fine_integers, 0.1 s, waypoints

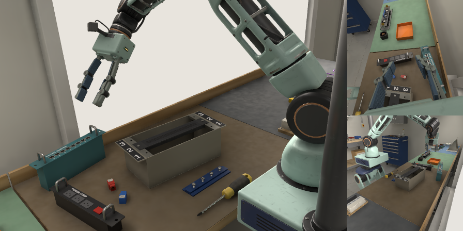R 566 220 270, -14 69 -70, 98 20 -1, 62. Base. Camera -281 625 639, 70 -57 -44, -65 -75 -6
56576,21993,27028,-15560,-18955,-6412,6163,0,0,0

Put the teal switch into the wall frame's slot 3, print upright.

56842,22018,26609,-15496,-19032,-6467,6163,14,-20,4
